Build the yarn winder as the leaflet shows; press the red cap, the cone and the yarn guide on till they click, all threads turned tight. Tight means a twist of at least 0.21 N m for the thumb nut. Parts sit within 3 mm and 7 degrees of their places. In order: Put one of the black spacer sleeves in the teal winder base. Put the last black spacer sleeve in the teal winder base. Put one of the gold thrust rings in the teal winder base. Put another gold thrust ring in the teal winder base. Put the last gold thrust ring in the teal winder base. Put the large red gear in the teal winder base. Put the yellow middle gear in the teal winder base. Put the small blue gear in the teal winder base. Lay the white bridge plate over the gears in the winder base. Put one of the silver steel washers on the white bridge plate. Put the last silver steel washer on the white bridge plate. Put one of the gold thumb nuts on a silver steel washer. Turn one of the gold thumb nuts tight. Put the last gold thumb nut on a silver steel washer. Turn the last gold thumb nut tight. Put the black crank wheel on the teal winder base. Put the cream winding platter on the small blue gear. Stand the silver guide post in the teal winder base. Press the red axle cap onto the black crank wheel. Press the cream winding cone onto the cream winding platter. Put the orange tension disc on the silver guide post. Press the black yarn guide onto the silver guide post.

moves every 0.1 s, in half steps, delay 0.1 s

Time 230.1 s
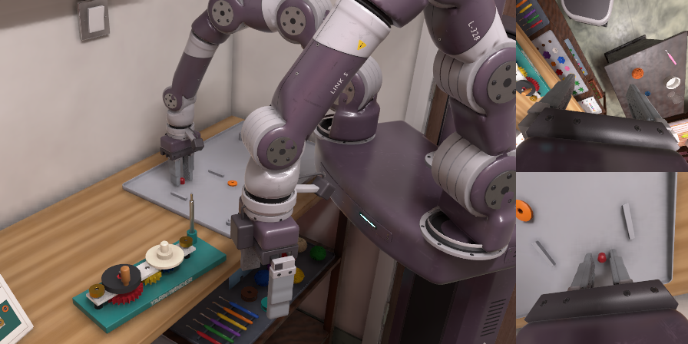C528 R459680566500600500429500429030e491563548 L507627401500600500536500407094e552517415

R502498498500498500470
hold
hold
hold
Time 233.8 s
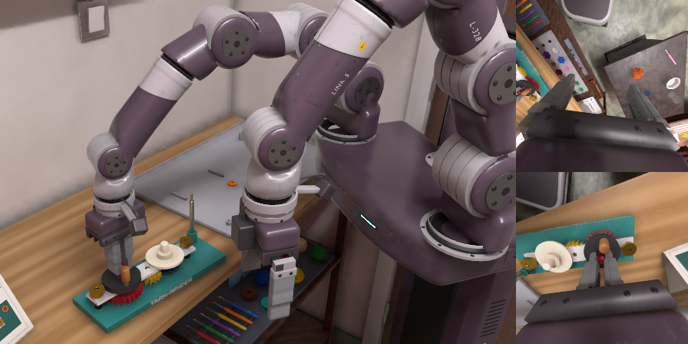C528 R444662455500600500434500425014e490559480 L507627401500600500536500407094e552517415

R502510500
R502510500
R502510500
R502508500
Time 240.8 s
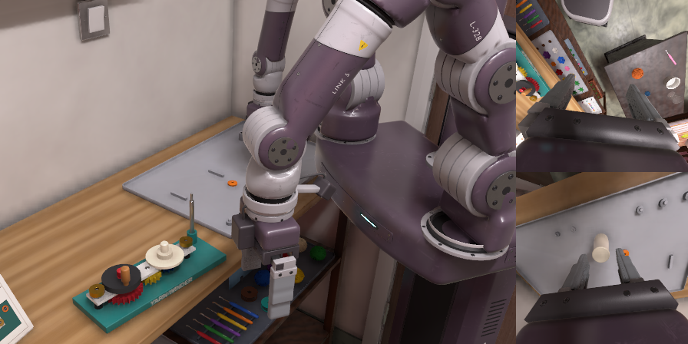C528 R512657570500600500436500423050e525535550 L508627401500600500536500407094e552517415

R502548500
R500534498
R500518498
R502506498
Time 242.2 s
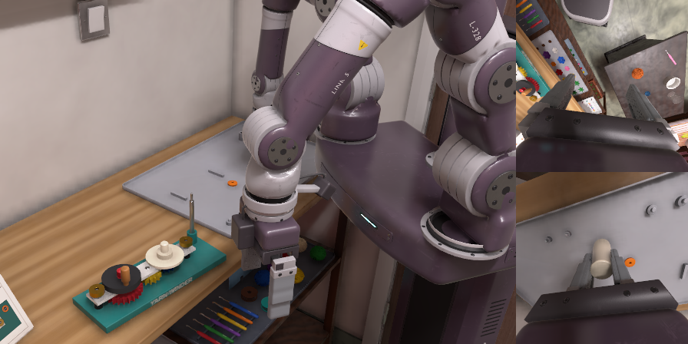C528 R512669570500600500436500423033e522544556 L507627401500600500536500407094e552517415

R473450448
R460446421
R453442405
R452442401
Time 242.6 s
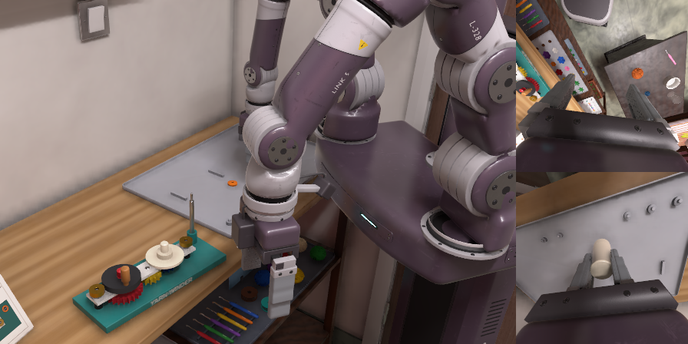C528 R506659560500600501436501423033e520535544 L508627401500600500536500407094e552517415

R450444399498502502500
R450446399
R450446399
R450446399
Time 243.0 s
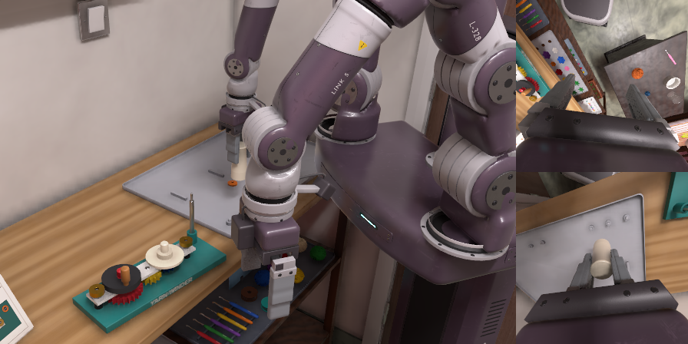C528 R495647539500600502435502424033e521526526 L507627401500600500536500407094e552517415

R450446401
R448446400496502499500
R448446398
R448448398
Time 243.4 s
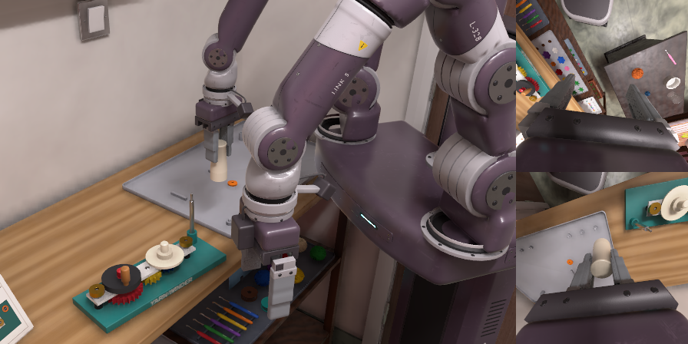C528 R484635517500600502435501424032e524521514 L507627401500600500536500407094e552517415

R450450399
R448452398
R447460396496502501500
R447478396
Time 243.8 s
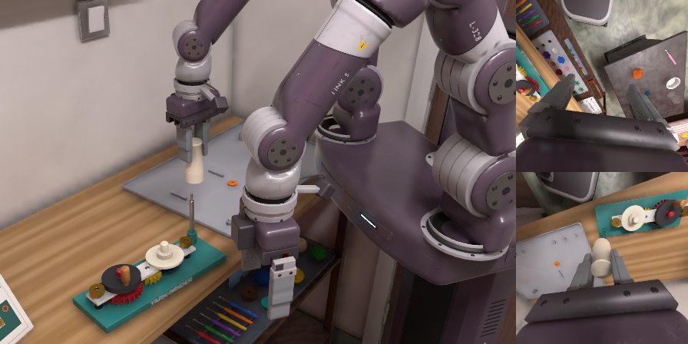C528 R472624496500600501435501424032e522520506 L507627401500600500536500407094e552517415

R453518407
R462558425
R480590457
R494602487
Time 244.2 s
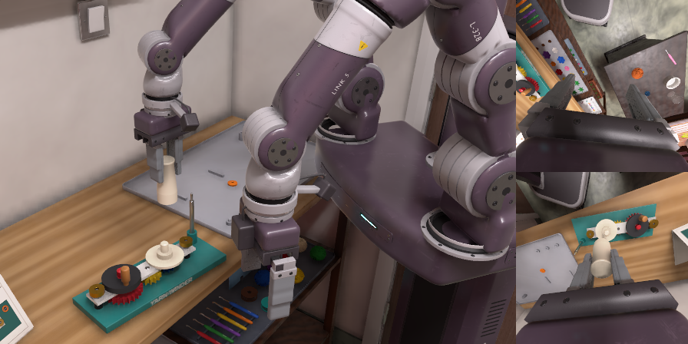C528 R462627476501600501434501425032e511526496 L507627401500600500536500407094e552517415

R502586500
R504560503
R502530500
R502508500
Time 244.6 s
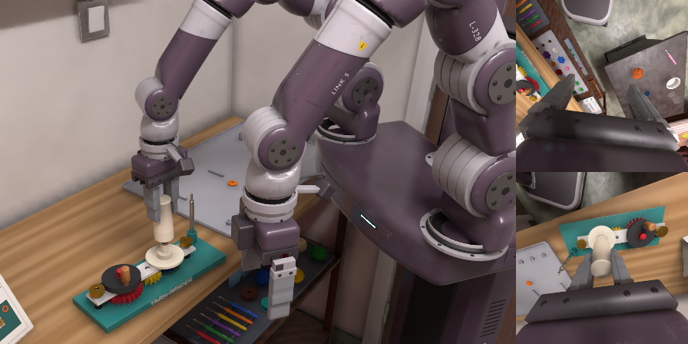C528 R461646474500600500434500425032e503536492 L507627401500600500536500407094e552517415

hold
hold
hold
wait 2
R502500502
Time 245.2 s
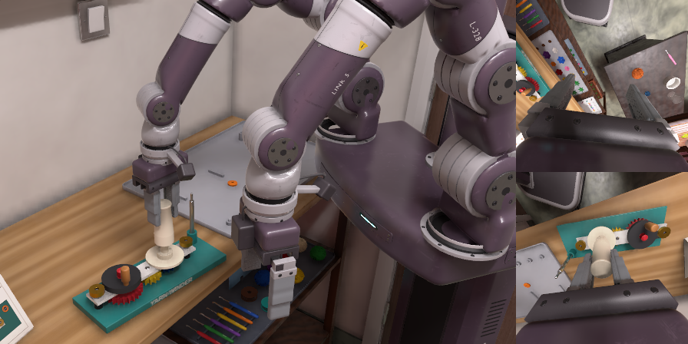C528 R461647474500600500434500425032e503536492 L507627401500600500536500407094e552517415

R502502502
R502506502
R502508500
R502508500
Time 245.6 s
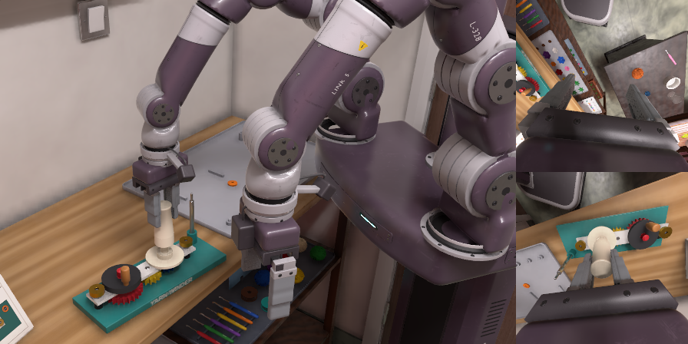C528 R461648474500600500434500425032e502537492 L507627401500600500536500407094e552517415

R500506500
R502506500
R502508500
R502508500
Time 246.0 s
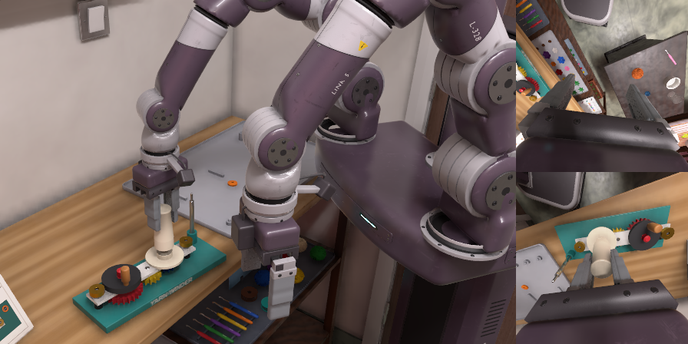C528 R461650474500600500434500425032e501538491 L507627401500600500536500407094e552517415

R502508500
R502508500
R502508500
R502508500
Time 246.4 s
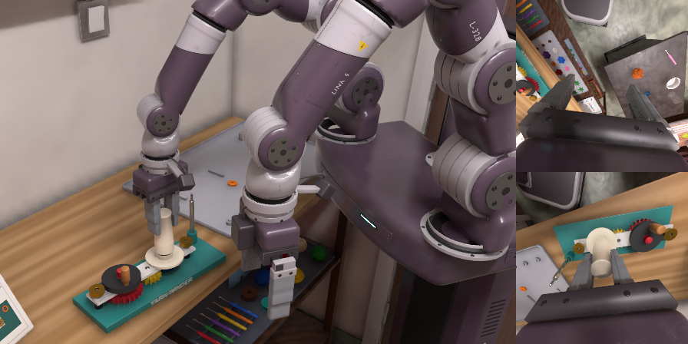C528 R461652474500600500434500425032e500540491 L507627401500600500536500407094e552517415

R502506500
hold
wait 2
R502506500
R502508500
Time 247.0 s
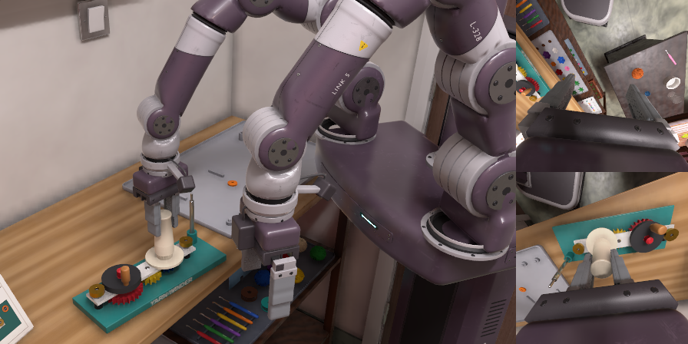C528 R461653474500600500434500425032e500540491 L508627401500600500536500407094e552517415

R502510500
R502514500
R502516502
R502518500
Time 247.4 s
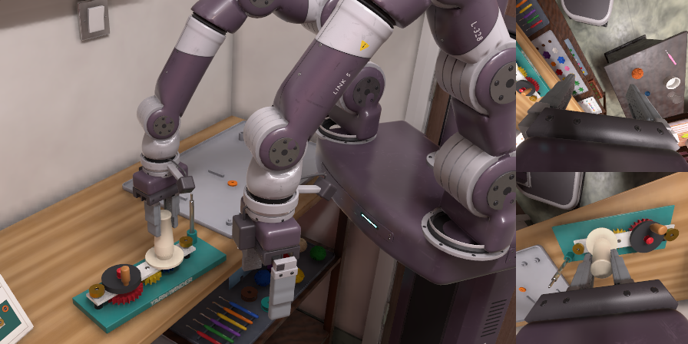C528 R461653474500600500434500425032e499541491 L508627401500600500536500407094e552517415

R502518500
R500500500
hold
hold
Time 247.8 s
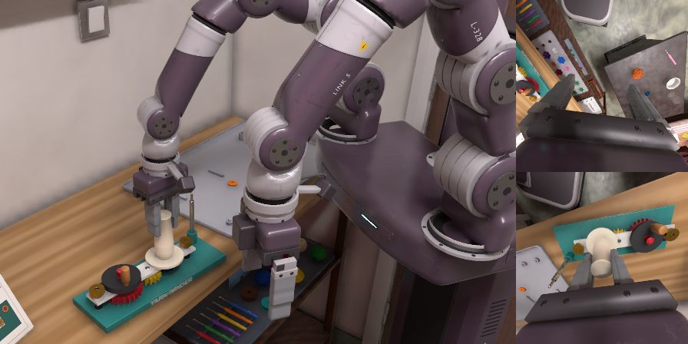C528 R461653474500600500434500425032e500541491 L508627401500600500536500407094e552517415

R502500500
hold
hold
R502500500500500500512
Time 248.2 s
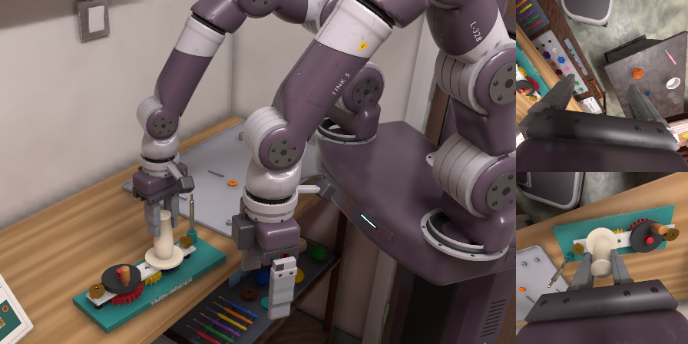C528 R461653474500600500434500425032e500541491 L508627401500600500536500407094e552517415

hold
R504498501
hold
R502496500
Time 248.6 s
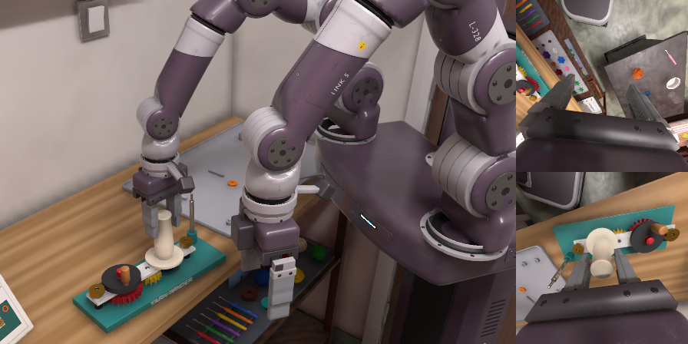C528 R461653474500600500434500425044e500540491 L507627401500600500536500407094e552517415

R502482500
R502464500
R502434502
R504410511
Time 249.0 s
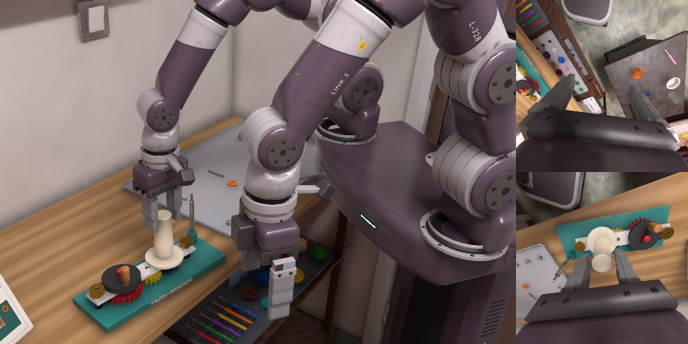C528 R461648474500600500434500425044e502538492 L507627401500600500536500407094e552517415

R516418544
R529446581500500498497
R535486603
R538516611
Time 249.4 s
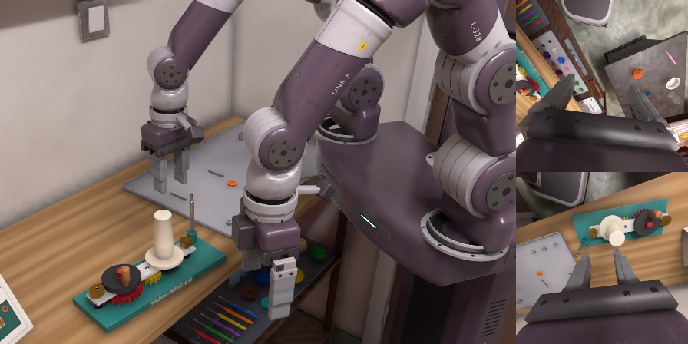C528 R465633486499600499434499425041e511527499 L508627401500600500536500407094e552517415

R538534609
R538544607502498500500
R538550607
R539550605
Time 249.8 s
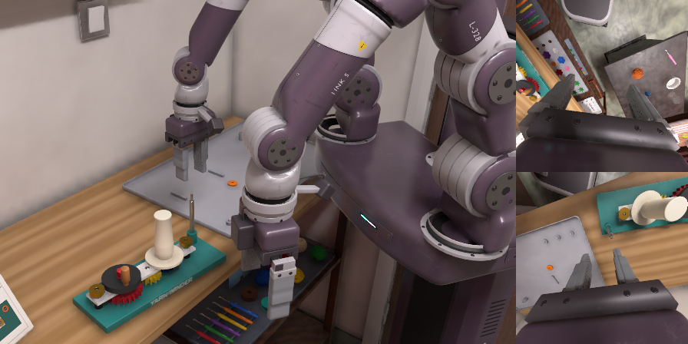C528 R473642509500600499435499424041e512526510 L507627401500600500536500407094e552517415

R539550605
R537550605
R539552605504498499500
R539552605
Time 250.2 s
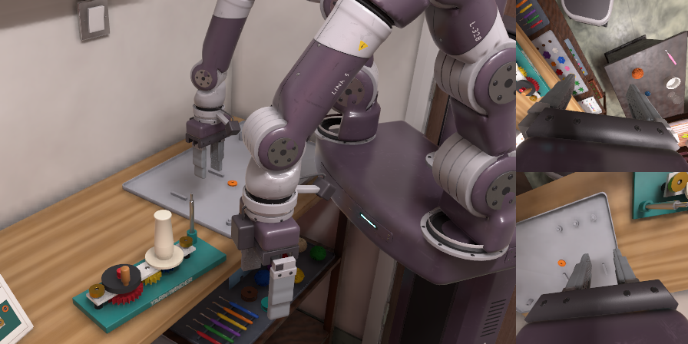C528 R479651529500600499435499424041e509532523 L507627401500600500536500407094e552517415

R537552605
R537554603502500500500
R536556599
R535558590
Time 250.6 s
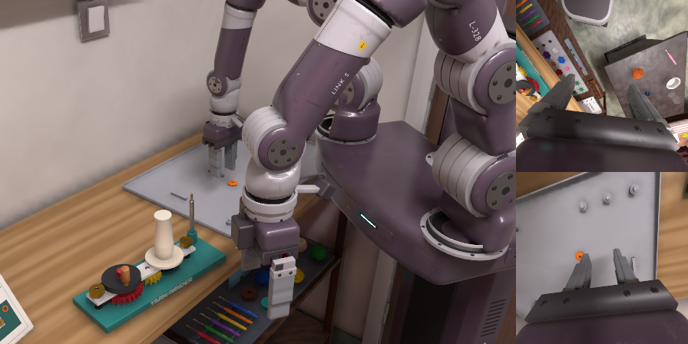C528 R488665554500600499436499423041e507540540 L507627401500600500536500407094e552517415

R528552567
R519540540
R508522520504498501500
hold
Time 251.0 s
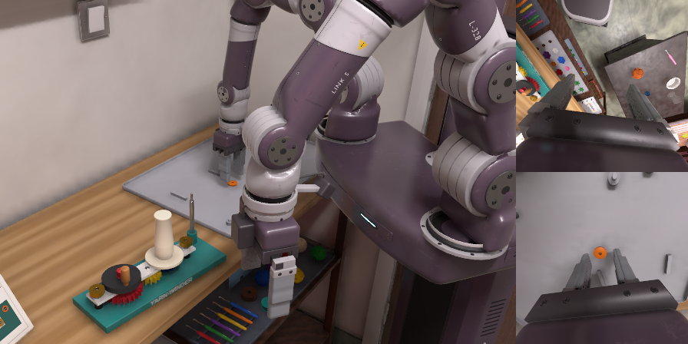C528 R492675567500600499436499423041e507550553 L507627401500600500536500407094e552517415

hold
hold
R504512499
R504524499
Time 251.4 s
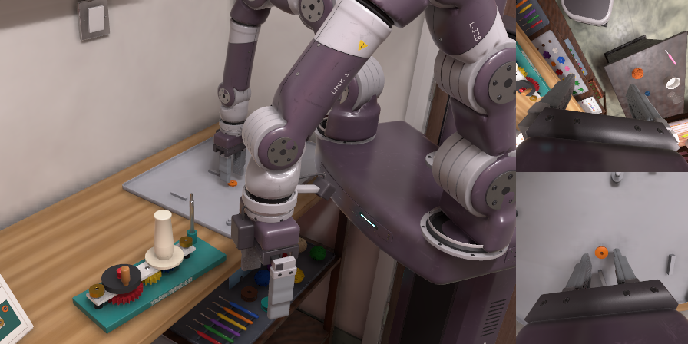C528 R492675567500600500436500423041e507551553 L507627401500600500536500407094e552517415

R502522500
R502514498
hold
R502500498
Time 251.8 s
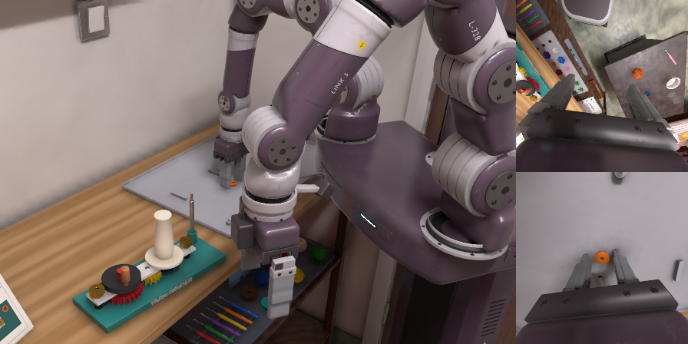C528 R492680567500600500436500423041e505555554 L507627401500600500536500407094e552517415

hold
R502498498500500500460
hold
hold
hold
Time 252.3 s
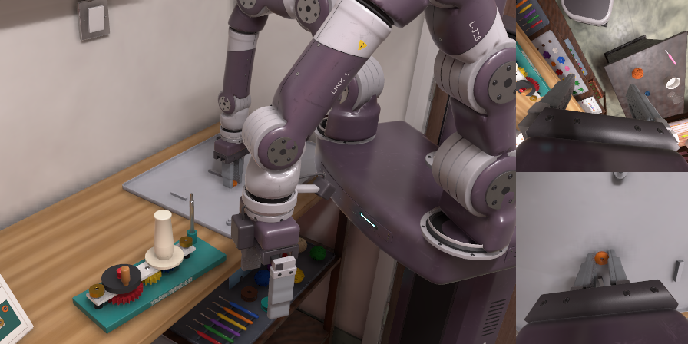C528 R492680567500600500436500423025e505556554 L507627401500600500536500407094e552517415

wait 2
R501478494
R497458483
R488442455
R482434427
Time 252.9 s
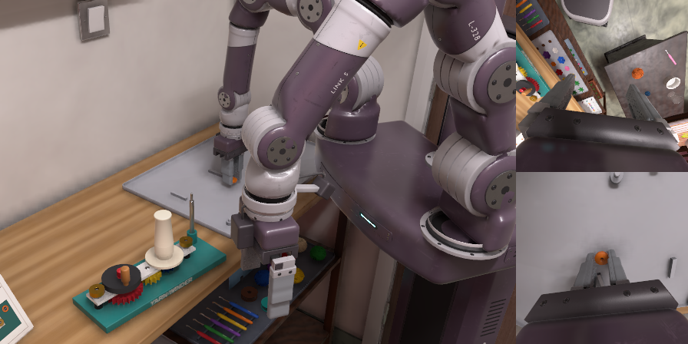C528 R492676565500600501436500423025e506552552 L507627401500600500536500407094e552517415

R477432408
R474436401
R473440397
R471442397
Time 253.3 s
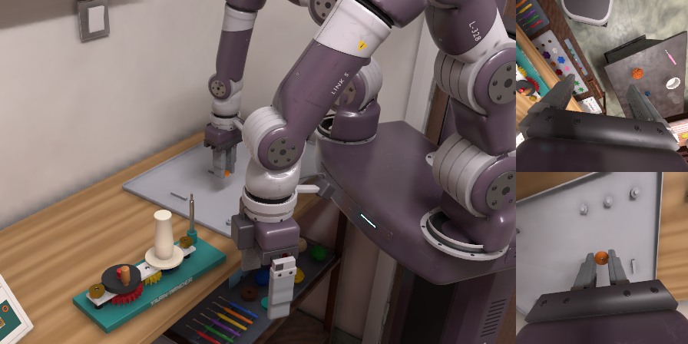C528 R487662547500600502436501423025e507539536 L507627401500600500536500407094e552517415

R472444395496498499500
R472446395
R472448393
R472452393
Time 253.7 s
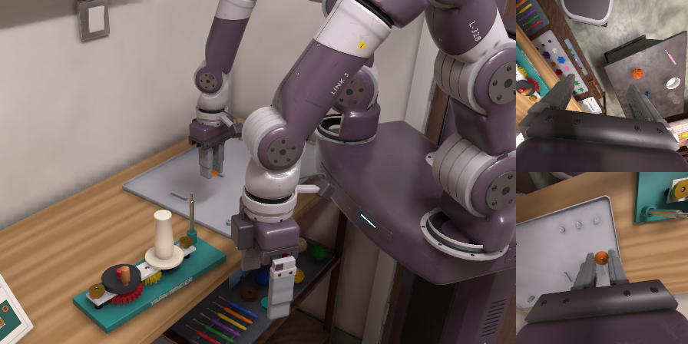C528 R481651528500600501437501422025e510530519 L507627401500600500536500407094e552517415

R472462395
R472476403498498500500
R481498431
R491514462496500501500
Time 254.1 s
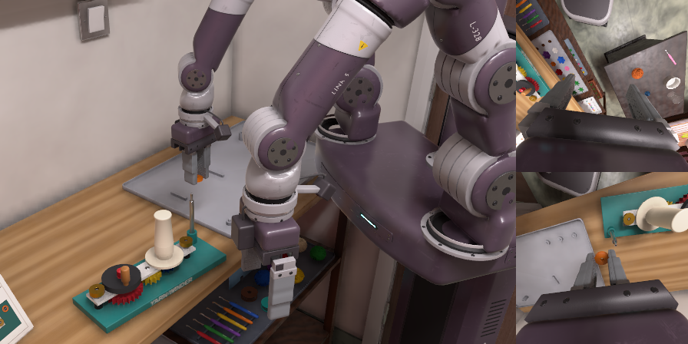C528 R474642503500600502438502422025e512527507 L507627401500600500536500407094e552517415

R497514485
R501504496
hold
hold
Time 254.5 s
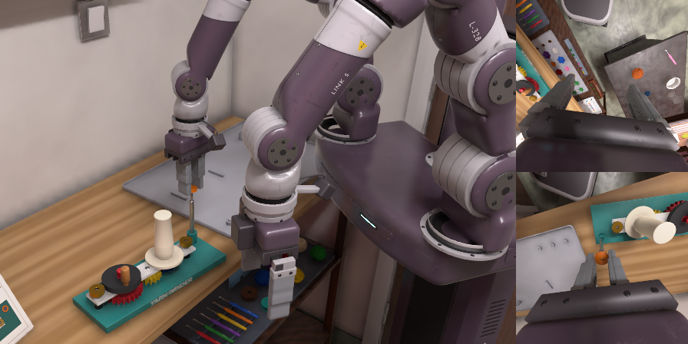C528 R473644498500600500438500422025e510529505 L507627401500600500536500407094e552517415

hold
R500502500
R502506500
R502508502
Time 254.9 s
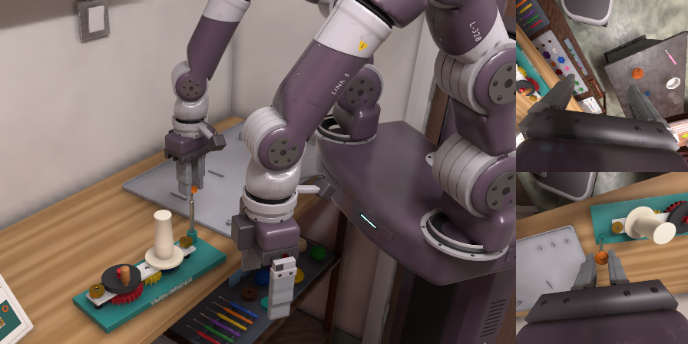C528 R472645498500600500438500422025e510529505 L507627401500600500536500407094e552517415

R502508500
R502508500
R502510500
R502510500
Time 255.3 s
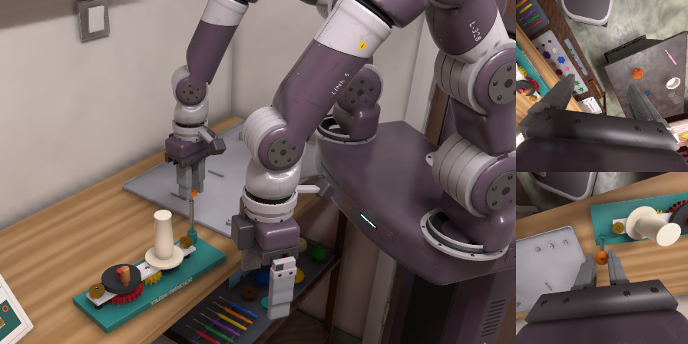C528 R473647498500600500438500422025e508530505 L507627401500600500536500407094e552517415

R502508500
R502508500
R502510500
R502510500
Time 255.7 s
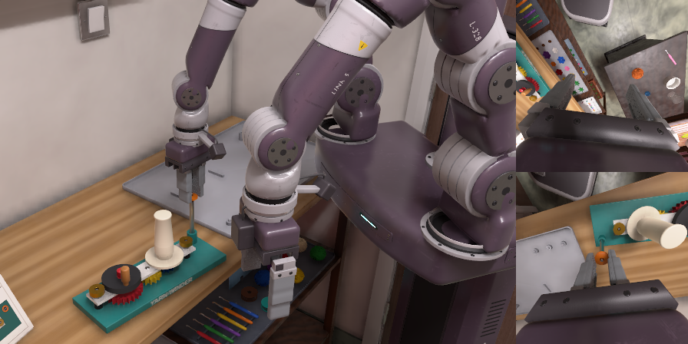C528 R473649498500600500438500422025e507532505 L507627401500600500536500407094e552517415

R502508500
hold
hold
R502500500500500500510
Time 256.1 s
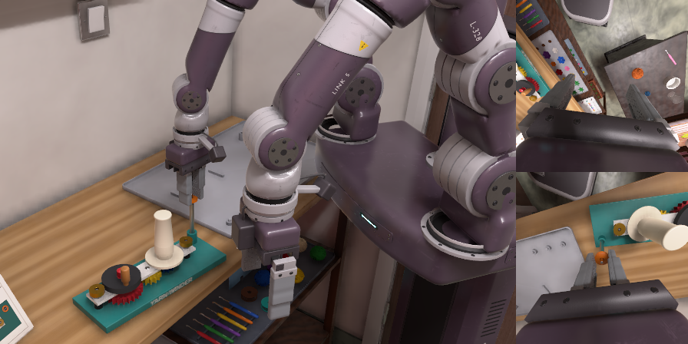C528 R473651498500600500438500422025e506533504 L508627401500600500536500407094e552517415

R502496500
R502482500
R505466505
R522450525
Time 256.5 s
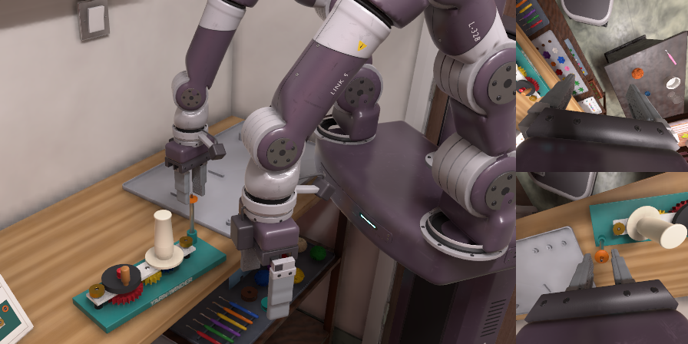C528 R473648498500600500438500422035e507532504 L507627401500600500536500407094e552517415

R541446549
R561464575
R572490591
R577508598502498498500
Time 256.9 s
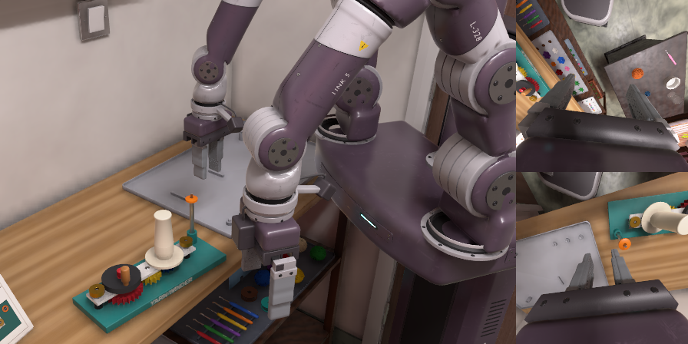C528 R482640510499600499438499422035e518524511 L508627401500600500536500407094e552517415

R579518599502498498494
R579524597502498498500e512502551
R579528595e508504554
R579530597e511510561
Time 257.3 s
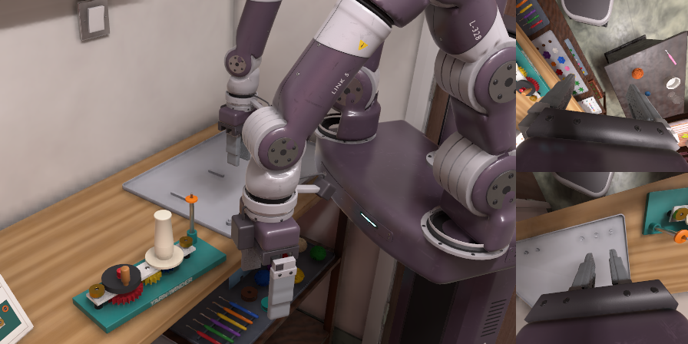C528 R496643529499600499439498421029e524522521 L507627401500600500536500407094e551517415

R579528597e518516567
R579528597502498498500e523518572
R579528597e526522576
R579528597
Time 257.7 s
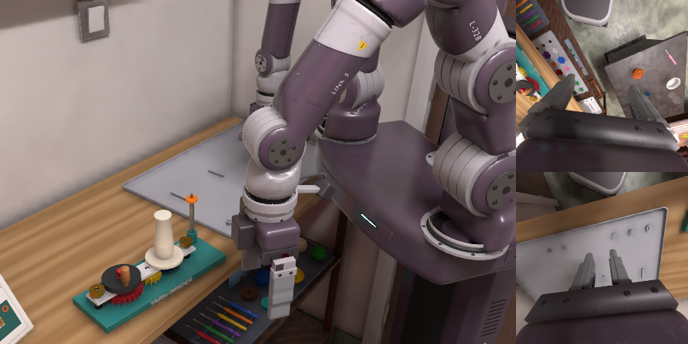C528 R515650552499600498439498420029e527526536 L507627401500600500536500407094e552517415

R579528597
R581528597505498497500
R581528597
R579528597
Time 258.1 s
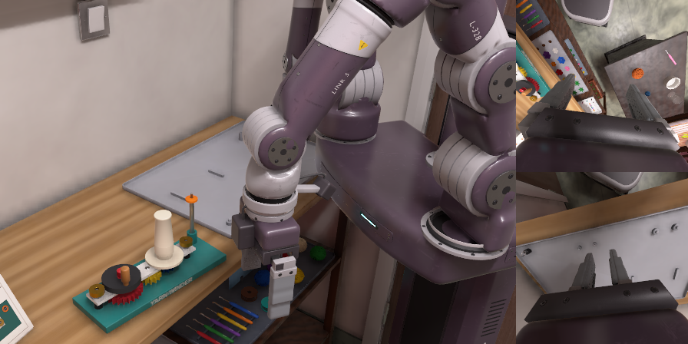C528 R529656570499600499440498420029e536532553 L507627401500600500536500407094e552517415

R579530597
R579530595
R579528595502498498500
R576530592
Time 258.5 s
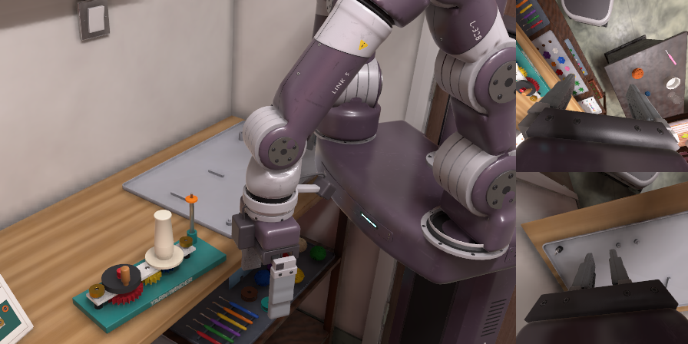C528 R547663594499600499440499420029e547540566 L508627401500600500536500407094e552517415

R571530587
R555524566
R537518542
R519508520
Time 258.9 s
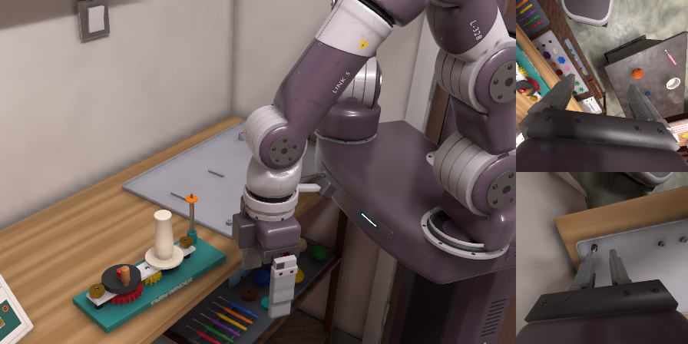C528 R560669609499600499441499419029e557550576 L508627402500600500536500407094e552517415

R507502505
hold
hold
hold
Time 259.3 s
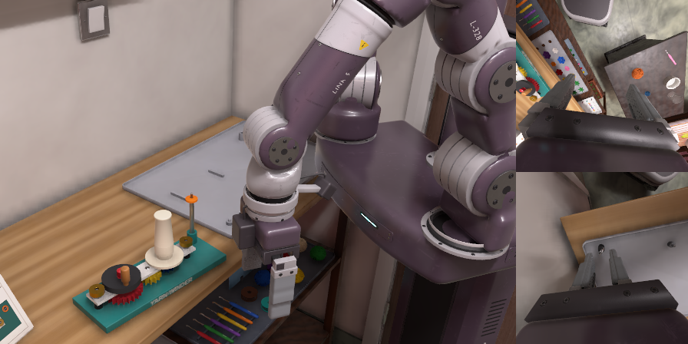C528 R562670612500600500441500419029e558553577 L508627401500600500536500407094e552517415

hold
R498498498
hold
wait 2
R500504500500510500491
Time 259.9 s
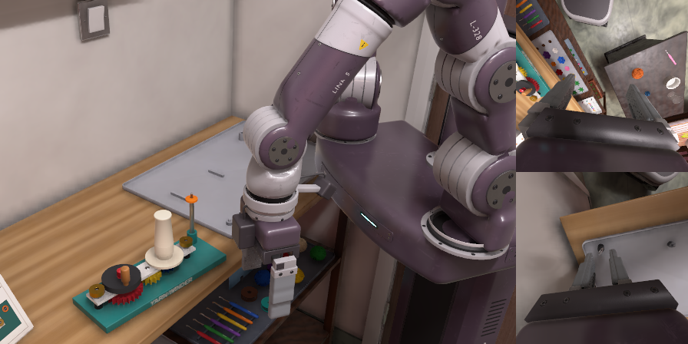C528 R562670612500600500441500419029e558552577 L508627401500600500536500407094e552517415

R502510500500520500500
R502514500500526500500
R502514500500528500500
R502526498500518500500
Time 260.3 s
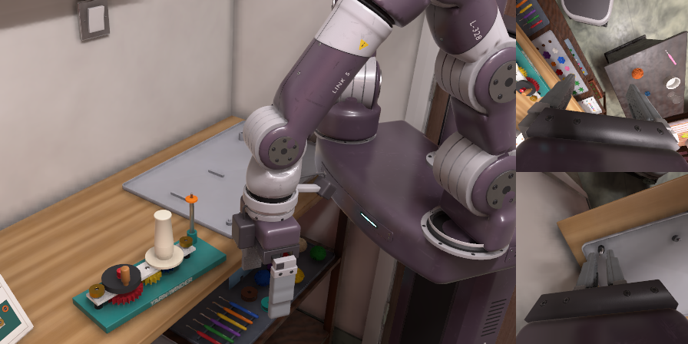C528 R562672612500600500431500427020e558554578 L508627401500600500536500407094e552517415

R502538498500508500500
R500532498
R500516498
R500504498
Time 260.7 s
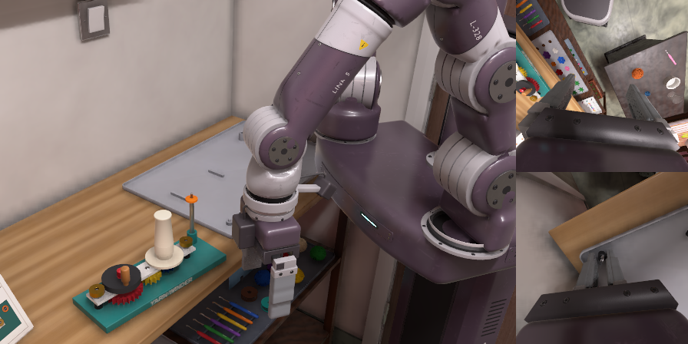C528 R562679612500600499425499434020e558560581 L508627401500600500536500407094e552517415

hold
hold
R500498500502500500480
hold
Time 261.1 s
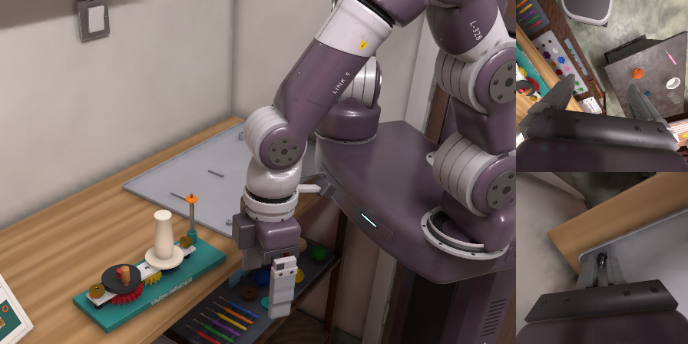C528 R562680612500600500425500434019e558561581 L508627401500600500536500407094e552517415

hold
hold
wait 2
R494478491
R485458481500498500500
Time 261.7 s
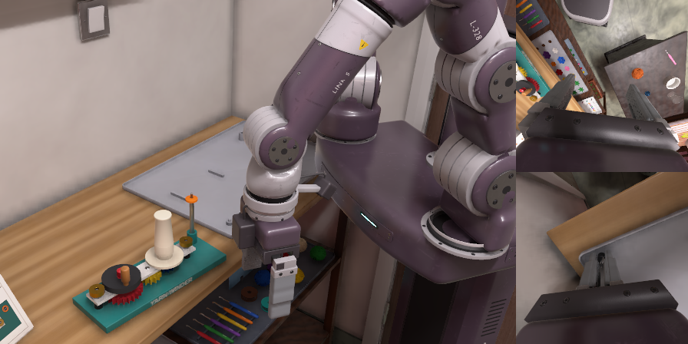C528 R562680612500600500425500434013e558561581 L508627401500600500536500407094e552517415

R466450455500486500500
R447450429498472500500
R434454412498464500500
R426460406498460500500
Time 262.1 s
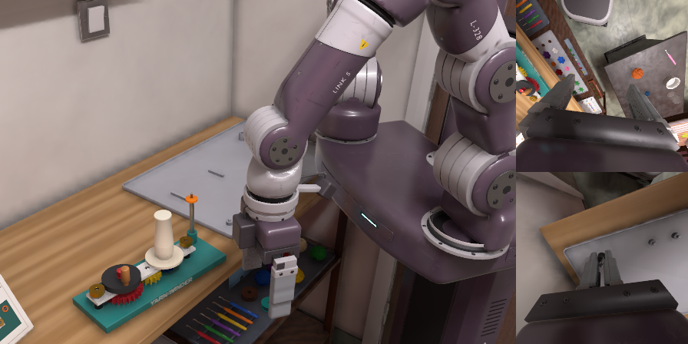C528 R553669601500600501435501424013e553550574 L508627401500600500536500407094e552517415

R425466404498458502500
R427468402498458502500
R427468402498456502500
R425468402498456502500
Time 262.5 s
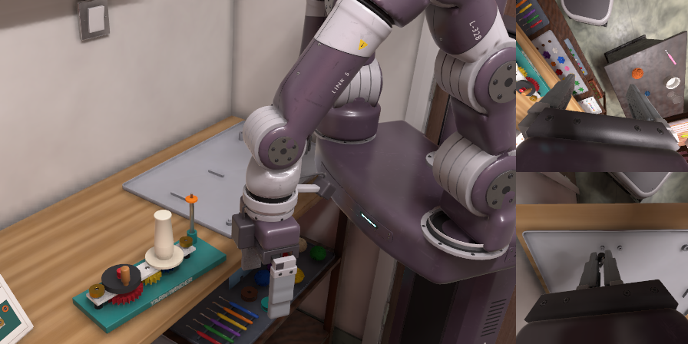C528 R539663583501600501458501409013e542539563 L508627401500600500536500407094e552517415

R425470402498458502500
R427470402498458502500
R427468402498458502500
R425468402498458502500
